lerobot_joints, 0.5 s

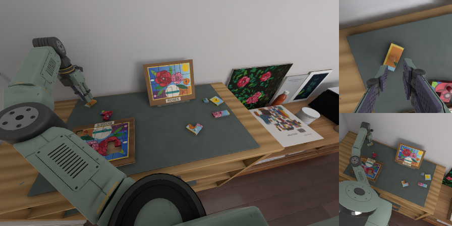R joints -55 104 88 48 80 101 18, 801 335 71, -1 -1 -100, -21 -98 1, 28. Torso joints 606. Base. Camera 234 -16 465, 67 -14 -73, -20 -98 0
{"j1.pos": -55.0, "j2.pos": 104.1, "j3.pos": 88.0, "j4.pos": 47.9, "j5.pos": 80.3, "j6.pos": 101.3, "j7.pos": 18.3, "grip.pos": 23, "t1.pos": 606.0, "forward.pos": 0.0, "left.pos": 0.0, "turn_left.pos": 0.0}

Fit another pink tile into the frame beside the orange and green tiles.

{"j1.pos": -51.5, "j2.pos": 103.7, "j3.pos": 88.9, "j4.pos": 41.9, "j5.pos": 81.4, "j6.pos": 100.9, "j7.pos": 20.6, "grip.pos": 23, "t1.pos": 606.0, "forward.pos": -0.2, "left.pos": -0.1, "turn_left.pos": 0.0}
